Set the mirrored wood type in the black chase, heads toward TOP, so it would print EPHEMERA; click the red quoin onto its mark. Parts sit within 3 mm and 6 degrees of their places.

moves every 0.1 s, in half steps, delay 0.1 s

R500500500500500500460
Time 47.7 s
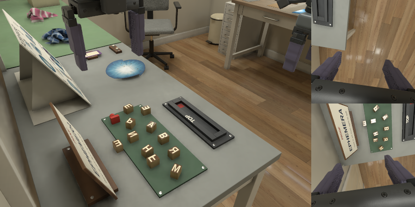C536 R482546348500600500584500555094e435447395 L597573395500600500584500555094e601533483

R500504506500500500460
R499510516500498500460
R497520534500494500500
R497532554500488500500
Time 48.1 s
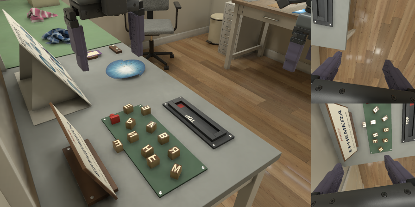C536 R482548350500600500583500556086e434449396 L597573395500600500584500555094e601533483

R499546575500480500460
R499556592500474500472e459604561
R497562602500468500500e466572562
R492562605501466501500e469548562
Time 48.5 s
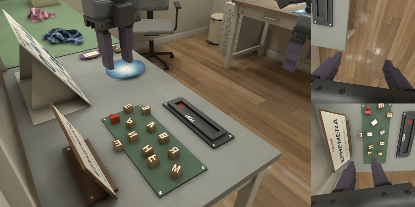C536 R482559368500600500572500569036e426468406 L597573395500600500584500555094e601534483

R495560602500466500500e473544564
R497560602500468500500
R496554595500474500500
R496546578500480500500
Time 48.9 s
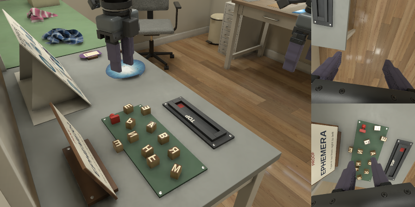C536 R480572390500600500553500585036e420478420 L597573395500600500584500555094e601534483

R497534557500486500500e492528548
R500520534e496522535
R500512520500498500500
hold
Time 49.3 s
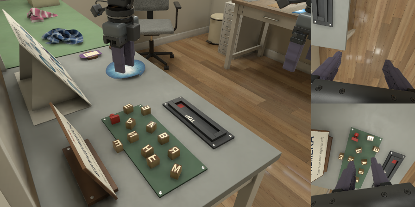C536 R480578401500600500546500589036e418483431 L597573395500600500584500555094e601533483

hold
R501500499
R504508496
R511518491
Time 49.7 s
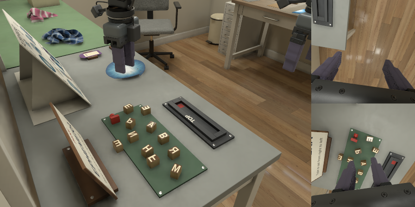C536 R480579402500600500545500589036e418484431 L597573395500600500584500555094e601533483

R521532484500502500500
R528548477
R538562470500504500500
R544572467500508500500
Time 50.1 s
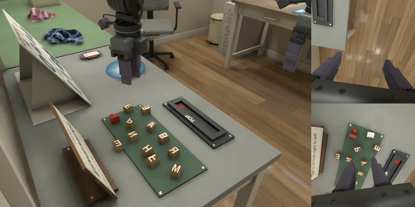C536 R485588398499600500546500589036e421488425 L597573395500600500584500555094e601533483

R549580465500508497500
R551584466500506497500
R544576470500504500500
R532562479499504501500
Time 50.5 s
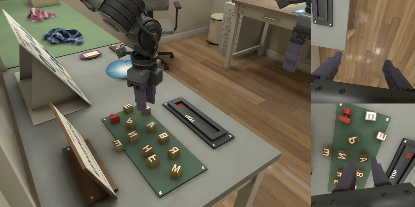C536 R496606390500600500551499586036e433507424 L597573395500600500584500555094e601533483

R516544487
R504528496
R500514497
hold
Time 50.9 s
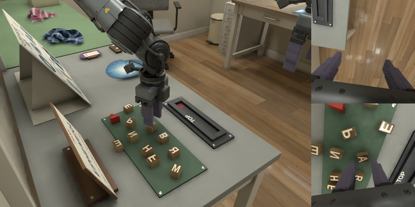C536 R499615388500600500552500585036e440515425 L597573395500600500584500555094e601533483

hold
R501512501
R503526500501502499500
R501530501
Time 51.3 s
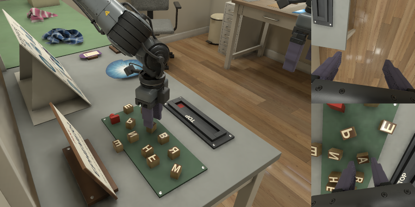C536 R499617388500600500552500585036e441516425 L597573395500600500584500555094e601533483

R500526500500500500464
hold
R500504500
hold
